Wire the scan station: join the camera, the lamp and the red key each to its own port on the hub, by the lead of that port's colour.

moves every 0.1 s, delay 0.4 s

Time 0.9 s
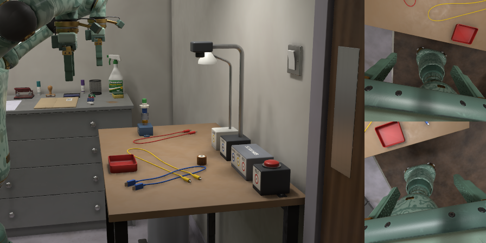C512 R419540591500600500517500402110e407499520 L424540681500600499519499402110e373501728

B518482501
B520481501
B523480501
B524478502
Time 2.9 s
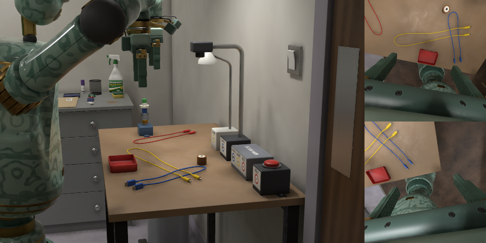C512 R473540559500600501519501402110e462499489 L477540649500600499520499402110e424501696

B511490500
B508493500
B505495500
B503497501
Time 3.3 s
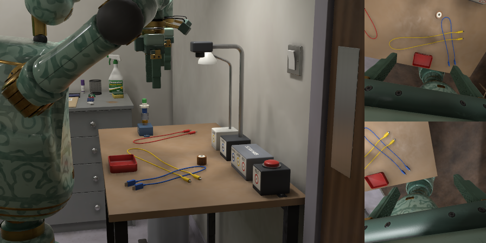C512 R482540554500600501519501402110e470499484 L485540644500600499520499402110e432501691

hold
hold
hold
hold
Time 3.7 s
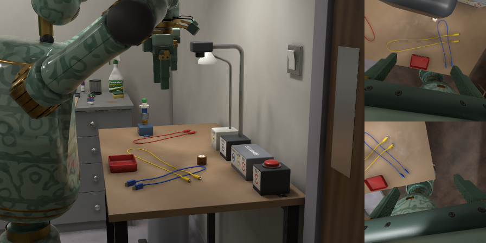C512 R486540551500600501519501402110e475499481 L490540641500600499521499402110e436501688

hold
hold
hold
R496506504500507500460
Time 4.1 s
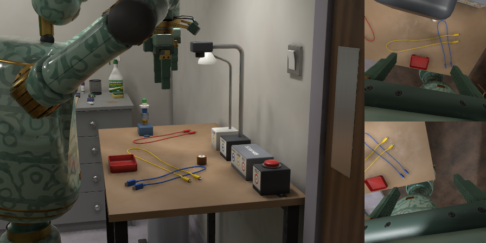C512 R487540551500600501520500402110e475499481 L490540642500600499521499402110e437501688

R492515508500516500460
R488524512500526500460
R485531516500534500460
R483533518500537500460
R483534518500539500488
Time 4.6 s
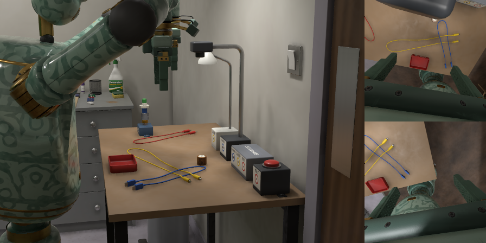C512 R485543553500600500508500400081e477500482 L490540641500600499521499402110e437501688

R483534518500539500500
R483535519501539500500
R483535519501539500500
R482535518500539500500
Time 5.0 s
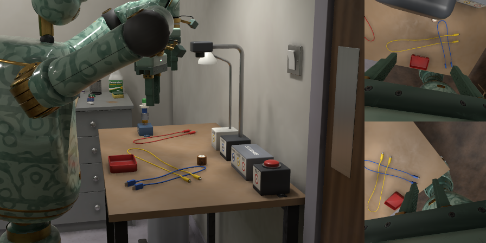C512 R480555559500600500463500407030e482505487 L490540641500600499521499402110e437501688

R483534517500539500500
R484535517501539500500
R485536516501539500500
R485536516500539500500
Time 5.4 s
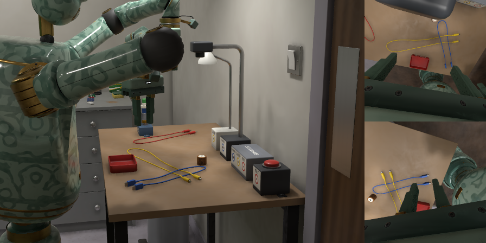C512 R473571568500600500418500443030e489513496 L490540641500600499521499402110e437501688

R486536515500539500500
R486537515500538500500
R486537514500538500500
R487535514501537500500
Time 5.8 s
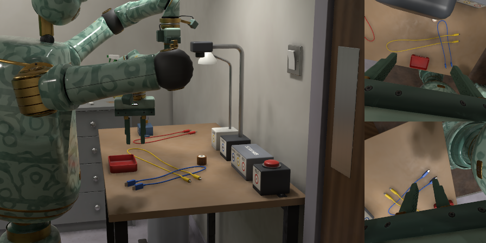C512 R465589576500600499400500505030e495528511 L490540641500600499521499402110e437501688

R490527511501529500500
R493518507500520500500
R496509503500510500500
R498503501
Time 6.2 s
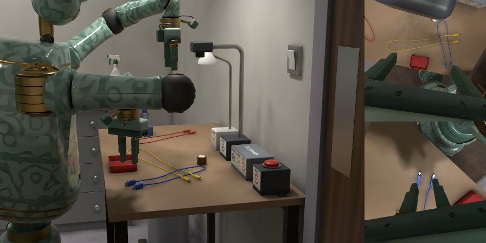C512 R460603581500600499414500552030e496540518 L490540642500600499521499402110e437501688

hold
R500499500500500499500
hold
R500499500500500500500
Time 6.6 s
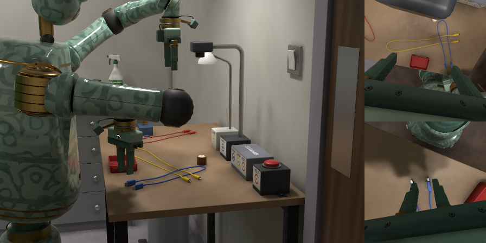C512 R458610584500600500430500571030e495550522 L490540642500600499521499402110e437501688

R500501500500501500500
R500508504500504500500
R500514508500507500500
R500517506500506500500
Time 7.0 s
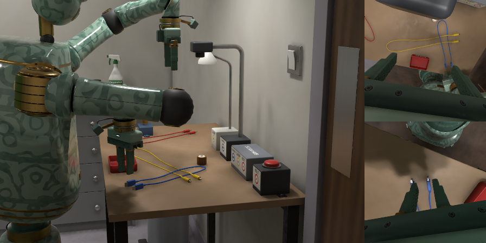C512 R458610584500600500430500571030e495549523 L490540642500600499521499402110e437501688

R500517503501503500500
R500516501
R500513500
R499508499
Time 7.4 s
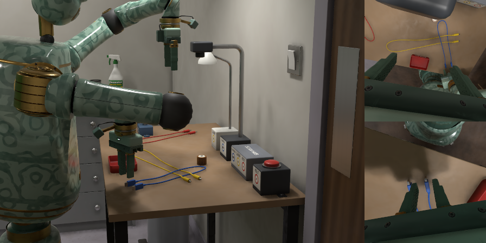C512 R458615586500600499436500577030e494553524 L490540642500600499521499402110e437501688

R499502500500500500500
hold
R500499500500500500471
hold
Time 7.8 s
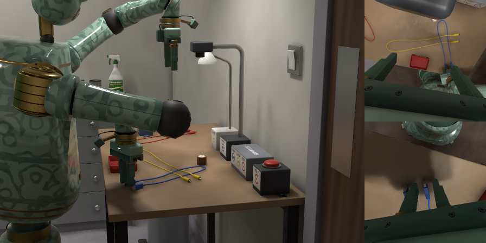C512 R459621587500600500436500577030e493557524 L490540641500600499521499402110e437501688

hold
hold
hold
hold
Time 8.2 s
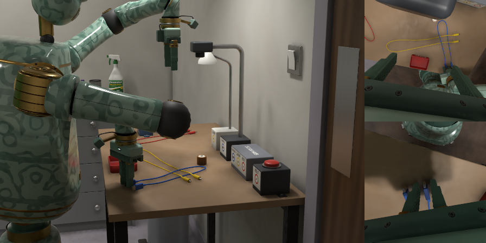C512 R459621587500600500436500577009e493557524 L490540642500600499521499402110e437501688

R500486499498494498500
R501473499497486497500
R506468501495477495500
R512470502494469492500
R519480504495466490500
R523489505496465490500
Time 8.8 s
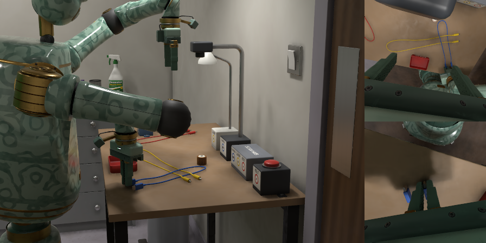C512 R459617587502600499432502573008e494551526 L490540641500600499521499402110e437501688

R525495505497465490500
R525496505499465489500e499480497
R525496506501465488500
R524495506502466489500 L500501498500500499460
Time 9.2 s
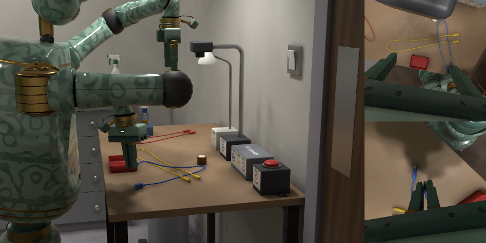C512 R464607588513599495410514541008e494538531 L490540642500600499521499402110e437501688

R525495506503466490500 L501508492497500497460
R525496506505466490500 L503516485494500494460
R525496506507465490500 L506526476490499490463
R524495506508465491500 L508533470488499488500
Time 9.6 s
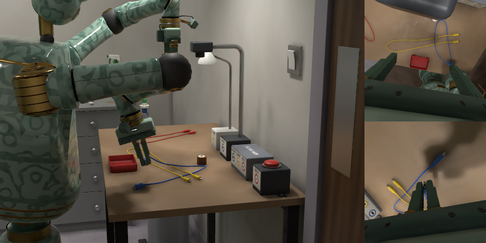C512 R476605590532595506407532484008e494527529 L490540641500600499521499402110e437501688

R524495506509466493500 L509537467487498487500
R523495506509466494500 L509537466486497486500
R524496506510465495500 L509539466485497486500
R522496506510467496500 L508537469486496486500
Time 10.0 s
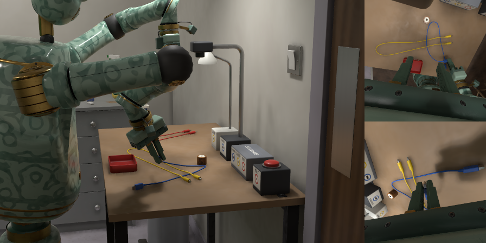C512 R487603593536588531432548444008e494524515 L492549634511599489521486403035e438511692

R517496505509475498500e496489490 L506529477489497489500
R511497503506483499500e497484500 L503519485492498493500
R509498503505487499500e499489506 L502515490494498495500
R509497503505488499500e500497502 L502514490495498495500
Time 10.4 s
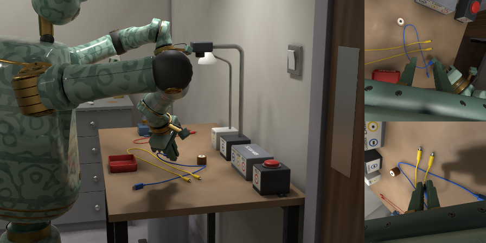C512 R497602595524581554467559426008e493526502 L496563621528592473520466408034e440522695

R511498503504488499500e501515491 L503516489495498495500
R511496503505486499500e501536482 L504520486493497493500
R510497503506483500500e501548483 L504532480490495491500
R510498502505484500500 L505535479489495491500
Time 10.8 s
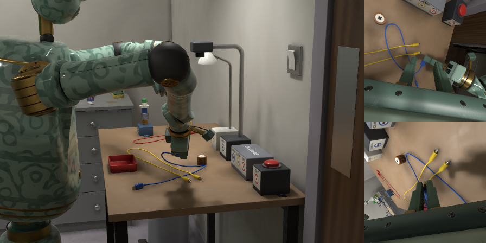C512 R503601597506574567493567426008e492522500 L497574613541583462519452415034e440534697

R508498502504488500500 L505528483490496492500
R503498502503493500500 L501516489494497494500
R500498501 L499506495
hold
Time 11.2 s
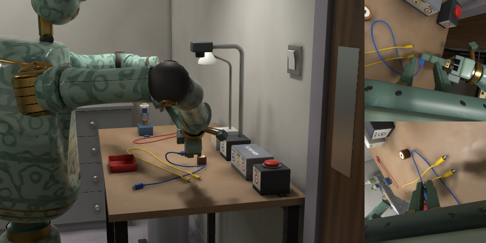C512 R508600598491569572508572431008e493537494 L499585606552573456518440422034e441547696

hold
R499500500
hold
hold
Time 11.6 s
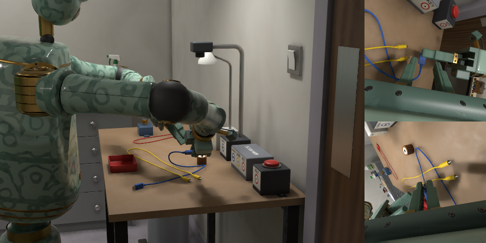C512 R510599598485567573514574435008e493541494 L500591602558566452516433427034e441553695

R499499499
hold
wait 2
L495507494499500501500
L493515488
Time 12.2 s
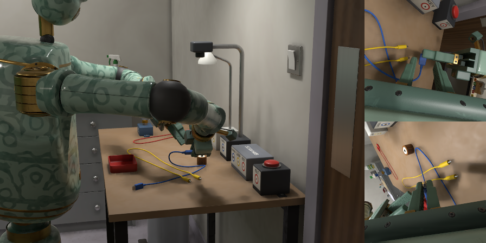C512 R509599598485567573514574435008e492541494 L500591602558566452516433427034e441554695

L497517487499500501500
L504515488
L507513490
L508510492
L504505495
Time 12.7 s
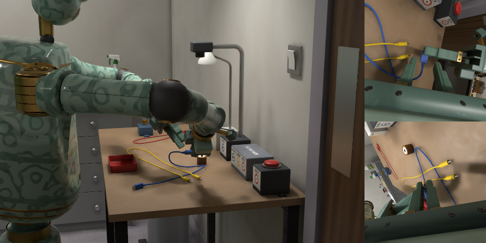C512 R509599598485567573514574435008e492541494 L499594600557566452517433428034e441556693

hold
L500500500
L500500500500500500465
hold
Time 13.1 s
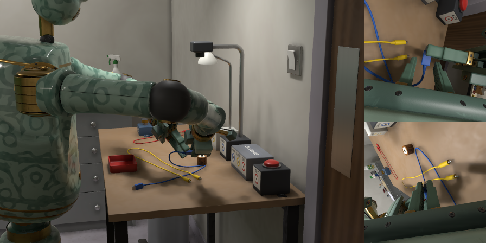C512 R509599598485567573514574435008e493541494 L502600595557566451517433428034e444561689

L499499500
hold
hold
hold
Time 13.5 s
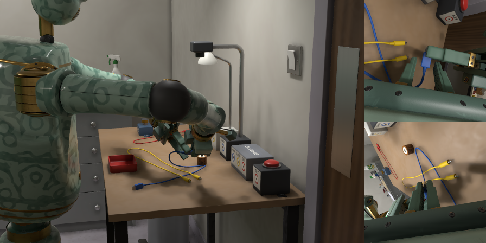C512 R509599598485567573514574435008e492541494 L502601595557566451517433428027e445561689

hold
hold
L499498500
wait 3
R499500500500500500522
hold
hold
R500500500
R501495495
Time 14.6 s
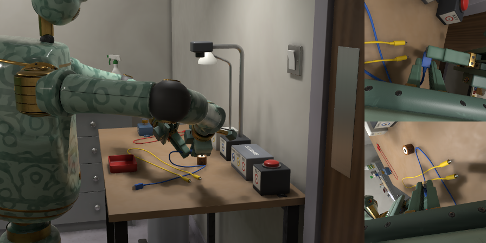C512 R509599598484567573514574435008e492541494 L502600595557567452517433428016e445561689

R503487487
R505481475495503498500
R507480464487510496500
R508484460479516494500 L501500506502500500500
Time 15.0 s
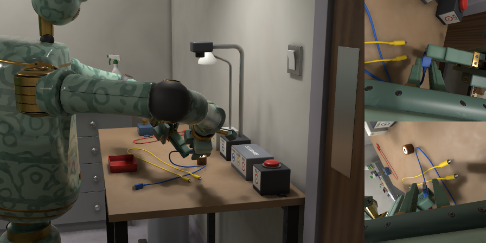C512 R509599598484567573514574435030e492541494 L502600595557566451517433428016e445561689

R507490462474520494500 L503501516506500501500
R508494464472522495500 L507503531510500502500
R508496465471521496500e492455523 L511505544514500503500
R507496469474518497500e495470523 L513506552518500504500
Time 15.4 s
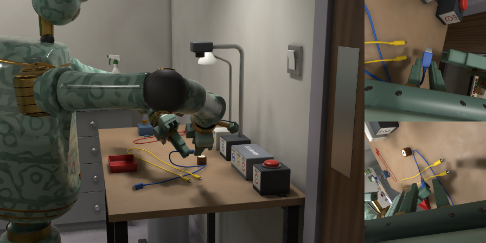C512 R512592588491573568511568428030e490531487 L502600595557566451517433428016e445561689

R506497477481514498500e498484517 L514506554519500504500
R504498485488509499500e500494511 L514505555519500504500
R501499493494504500500e501499506 L514505555519500504500
L514506554519500503500
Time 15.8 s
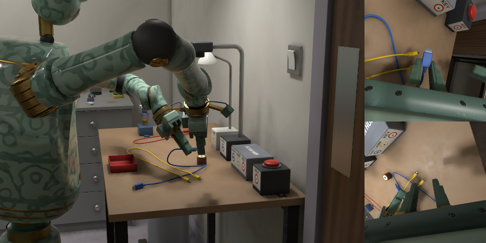C512 R515589571515594530486532406030e485506494 L506602610555575463519446418016e442553694

L515506552518500503500
L515508547516500503500
L518510541515500502500
L519513529511500501500
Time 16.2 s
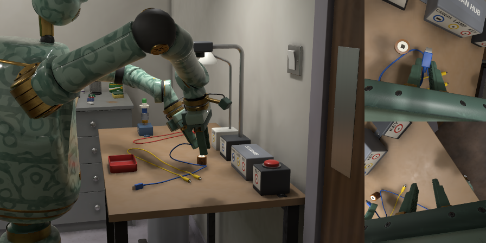C512 R517588566518597514476518405030e485504497 L512605633550585486520473406016e440546697

L519516515507500501500e512504490
L514513505e510504491
L507505501e505502495
hold
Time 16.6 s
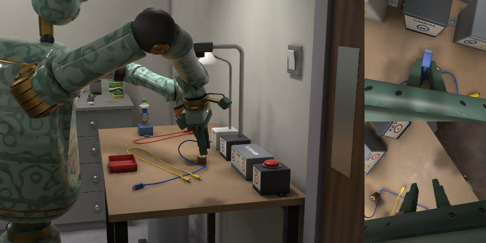C512 R516588566518597514476518405030e485504497 L518609651547588504521493402016e440546696

hold
hold
hold
L502502500
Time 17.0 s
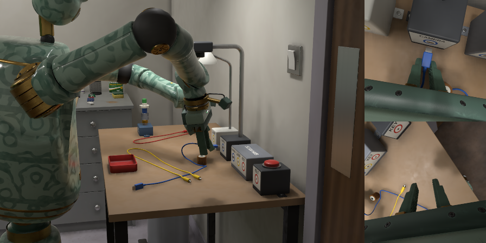C512 R517588566518597514476518405030e485504497 L525614656546588510521500402016e444547693

L506504500
L508503500
L509501501
L509499502
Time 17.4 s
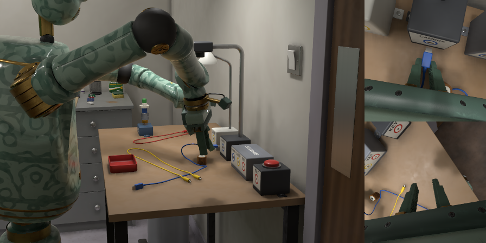C512 R517588566518597514476518405030e485504497 L525614655546588509521500402016e444547693

L509498502
L512499502
L513499503
L512499503
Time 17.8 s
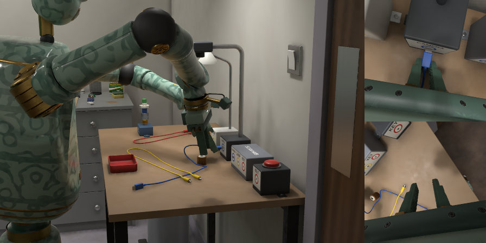C512 R516588566518597514476518405030e485504497 L528616656545589509521500402016e446548691

L509498502
hold
hold
L506498501
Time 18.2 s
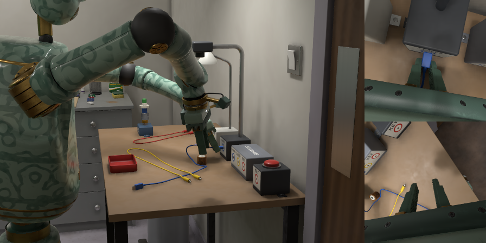C512 R516588566518597514476518405030e485504497 L530616656544589509521500402016e447548690

L503498501
L501499500
L499498499
L498498499
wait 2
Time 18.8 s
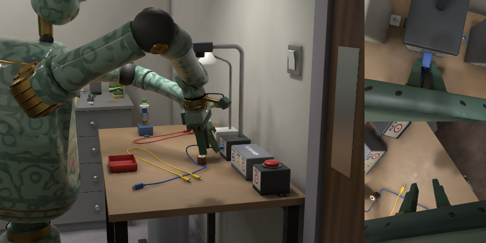C512 R516588566518597514476518405030e485504497 L530616656545589509521500402016e447548690

L500498499
L500498499500500500517
hold
L500499500
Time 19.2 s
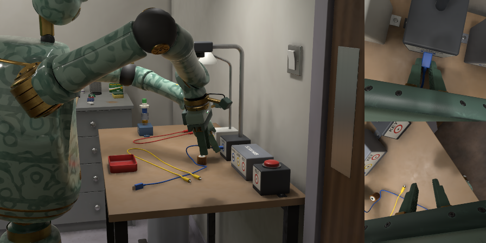C512 R517588566518597514476518405030e485504497 L530616656546588509521500402016e447549691

hold
L499498500
L494488499
L489477495500502500500
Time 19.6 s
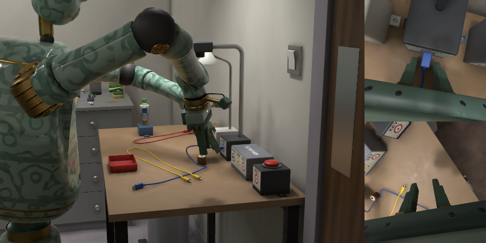C512 R516588566518597514476518405030e485504497 L530616656546588509521500402033e447548690

L484473483500509500500
L482475471500516501496
L483482460500524502500e500489501
L485490453501528502500
L486496449500530502500
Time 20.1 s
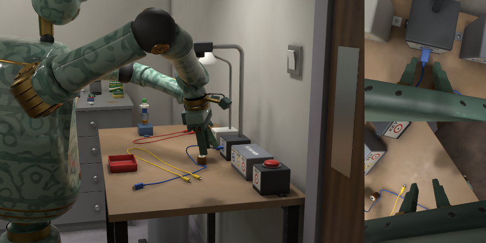C512 R516588566518597514476518405030e485504497 L527609654546588508518500402033e445546692

L486498449500531502500
L487502450500532501500
L487506451500532501500
L487512452500531502500
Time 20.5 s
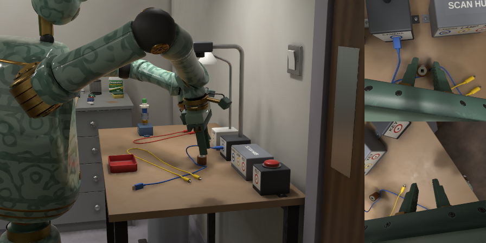C512 R516588566518597514476518405030e485504497 L520602636545589492482500402029e445542693

L488516456501529501500
L490515465501523501500
L493511476500516500500
L496506488500509500500
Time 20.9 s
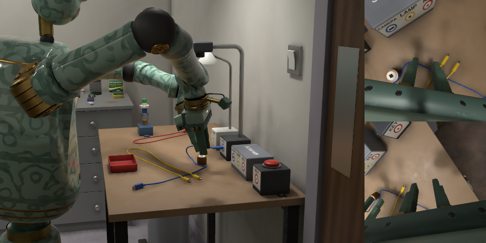C512 R516588566518597514476518405030e485504497 L514604615535590473439500421029e450545687

hold
hold
hold
hold
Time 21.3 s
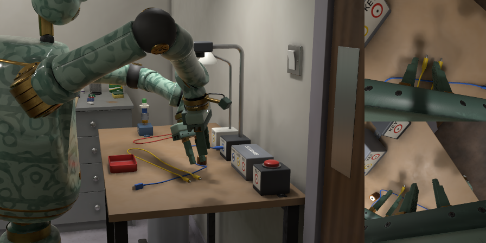C512 R517588566518597514476518405030e485504497 L511610602524590465418500443029e456550680

L498507501
L497515501
L497519501
L498519501
L499517500e500506499
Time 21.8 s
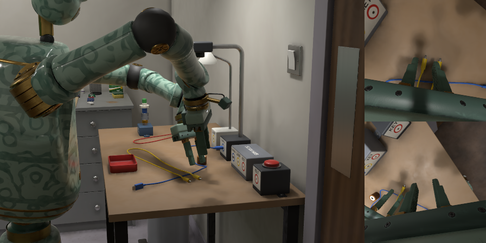C512 R516588566518597514476518405030e485504497 L511610601524591465417500444029e456550679

L499513500e500504499
L499507500
hold
hold
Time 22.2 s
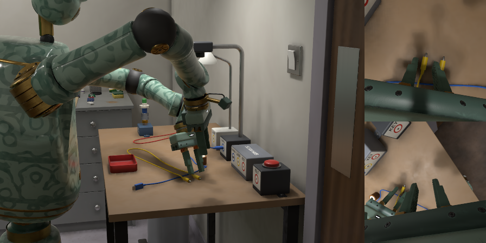C512 R516588566518597514476518405030e485504497 L510619602524591465417500444029e455555679

L500499500500500500471
hold
hold
hold
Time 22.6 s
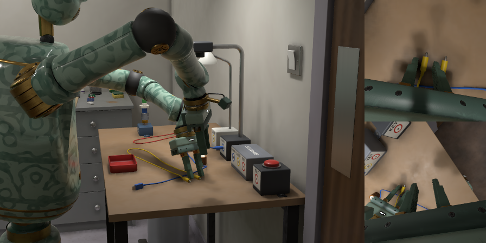C512 R516588566518597514476518405030e485504497 L509622602524591465417500444029e455556678

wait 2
L500485500500498500500
L500469502500495500500
L499458511500491500500
L499455522500487500500
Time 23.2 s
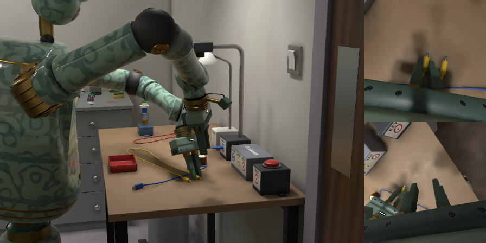C512 R516588566518597514476518405030e485504497 L510622602524591465417500444011e455556678

L501463536500483500500
L502474548500480500500
L501485554500479500500
L501492557500479500500
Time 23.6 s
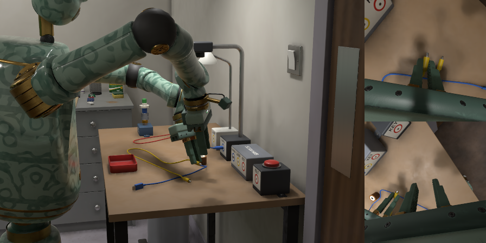C512 R516588566518597514476518405030e485504497 L510608605527590467423500436011e455549681

L501497557500480500500
L502499556500480500500
L502499557500480500500
L501500557500480500500
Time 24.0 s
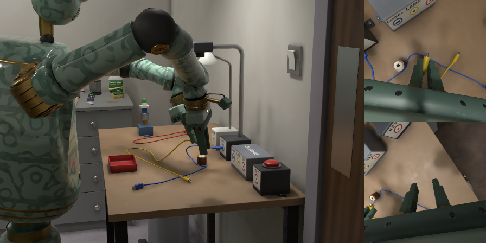C512 R516588566518597514476518405030e485504497 L510598629537590478449500414011e443541695

L501501556500480500500
L501504556500480500500e481497510
L502510555500480500500
L502516551501480500500
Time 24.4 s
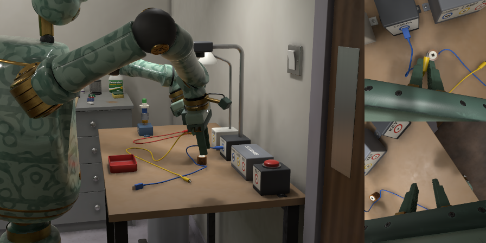C512 R516588566518597514476518405030e485504497 L511598651541590488473500404011e434540701

L506524543501482500500
L511528532501486499500
L515525518501491499500
L516519508500496500500
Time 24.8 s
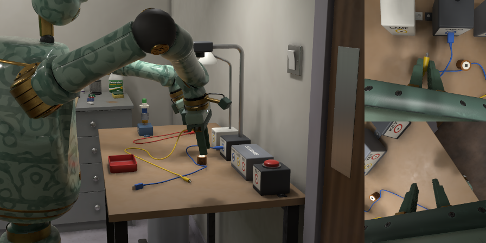C512 R516588566518597514476518405030e485504497 L512601675542591500502499400011e425540706

L511510502500499500500
hold
hold
hold
